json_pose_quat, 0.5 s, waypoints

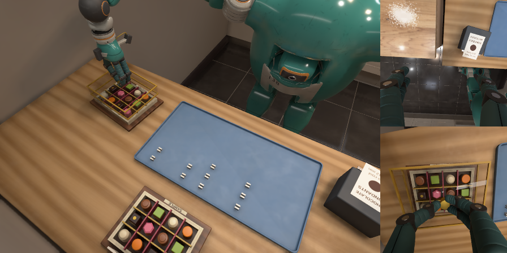R 449 -483 109, 1 3 -100, 12 99 3, 9, tips 0 -14 145, 12 10 146, -12 14 147. L 341 440 295, 0 0 -100, 0 -100 0, 126, tips 0 75 145, 12 -74 147, -12 -74 147. Base. Camera 816 25 614, -51 -32 -80, -52 85 -1
{"right": {"position": [0.449, -0.483, 0.109], "rotation": [0.006, 0.061, 0.998, 0.017], "gripper": 0.009, "thumb": [0.000, -0.014, 0.145], "index": [0.012, 0.010, 0.146], "middle": [-0.012, 0.014, 0.147]}, "left": {"position": [0.341, 0.440, 0.295], "rotation": [0.000, -1.000, 0.000, 0.000], "gripper": 0.126, "thumb": [0.000, 0.075, 0.145], "index": [0.012, -0.074, 0.147], "middle": [-0.012, -0.074, 0.147]}, "base": [0.000, 0.000, 0.000]}

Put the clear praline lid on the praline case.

{"right": {"position": [0.451, -0.483, 0.097], "rotation": [0.013, 0.073, 0.997, 0.025], "gripper": 0.000, "thumb": [0.000, 0.005, 0.136], "index": [0.012, -0.004, 0.140], "middle": [-0.012, -0.004, 0.140]}, "left": {"position": [0.341, 0.439, 0.294]}}
